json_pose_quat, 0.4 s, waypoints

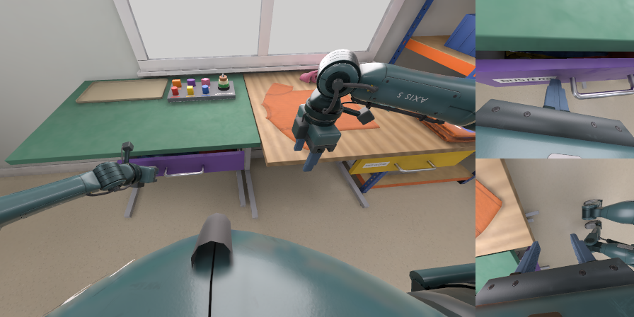R 395 -205 905, 1 0 -100, -100 -1 -1, 60. L 545 263 708, 64 -17 -75, -26 -97 0, 0. Base. Head -6 49. Camera 107 -8 1244, 66 -7 -75, -10 -100 0
{"right": {"position": [0.395, -0.205, 0.905], "rotation": [0.002, -0.709, 0.705, -0.003], "gripper": 0.060}, "left": {"position": [0.545, 0.263, 0.708], "rotation": [0.045, 0.927, -0.124, 0.351], "gripper": 0.000}, "base": [0.000, 0.000, 0.000], "head": [-0.100, 0.849]}

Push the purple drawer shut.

{"right": {"position": [0.395, -0.205, 0.904]}, "left": {"position": [0.551, 0.264, 0.711], "rotation": [0.040, 0.927, -0.123, 0.353]}}
